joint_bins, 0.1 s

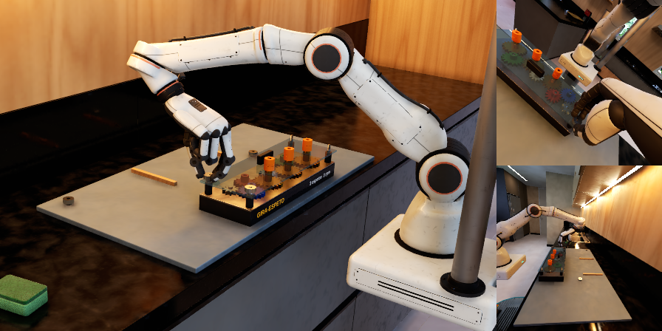R joints -20 44 60 -61 157 124, 561 188 113, -5 -2 -100, -98 -18 5, 13, tips 14 50 175, 34 81 177, 9 88 178, -14 57 87, -30 57 79. Torso joints 526. Base. Camera -362 1471 736, 50 -79 -36, -83 -55 5

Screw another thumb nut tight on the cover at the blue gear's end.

132 126 131 147 117 152 0 129 128 128 128 128 128 128 128 128 128 128 127 127 129 127 128 128 128 128
